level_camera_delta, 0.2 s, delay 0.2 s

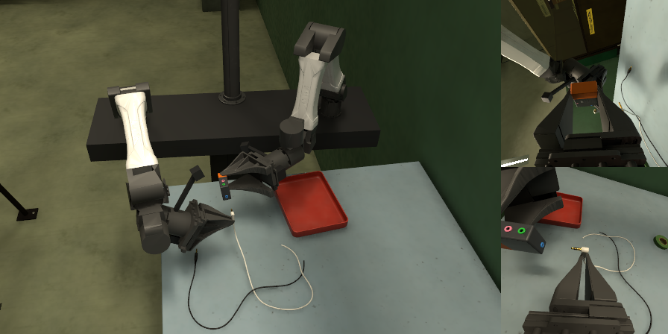R -45 827 744, 83 53 15, 24 -10 -97, 6. L -55 809 859, -77 6 -63, 17 98 -11, 39. Camera 944, 0 67 75, 100 0 0

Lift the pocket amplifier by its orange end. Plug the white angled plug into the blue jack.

R491491515499502500495 L500500500500500500495
